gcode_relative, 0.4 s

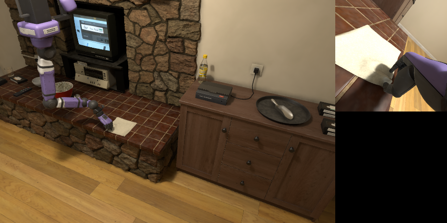R 188 -259 20, 0 1 -100, 2 -100 -1, 17, tips 15 23 122, 15 72 123, 6 36 87, -9 32 79, -18 32 70. Base. Camera -970 -1345 1241, 75 35 -56, 45 -89 3

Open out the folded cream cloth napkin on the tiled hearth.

G91 G1 X-0.1 Y5.1 Z0.0 A0.0 B0.0 C0.0 S11.3
M100 (thumb) -0.1 3.9 0.0
M100 (index) 0.1 -2.3 0.0
